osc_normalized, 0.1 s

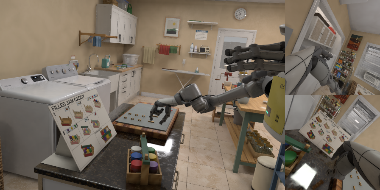R 635 -71 1087, 28 -1 -96, 96 7 28, 22, tips 14 24 134, 16 78 136, 7 47 80, -11 44 71. L 390 470 1434, 86 -37 -34, -49 -78 -40, 104, tips 9 10 133, 25 -112 135, 6 -113 135, -11 -113 131. Base. Camera 498 975 1465, 20 -95 -23, -97 -23 9

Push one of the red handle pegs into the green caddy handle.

[-0.009, -0.149, -0.012, -0.017, -0.028, -0.033, 0.58, 0.000, 0.000, 0.000, 0.000, 0.000, 0.000, 0.000, 0.000, 0.000, 0.000, 0.000, 0.000, 0.000, 0.000, 0.000, 0.000, 0.000, 0.000, -1.00, 0.000, 0.000, 0.000, 0.000, 0.000, 0.000, 0.000, 0.000, 0.000, 0.000, 0.000, 0.000, 0.000, 0.000, 0.000]
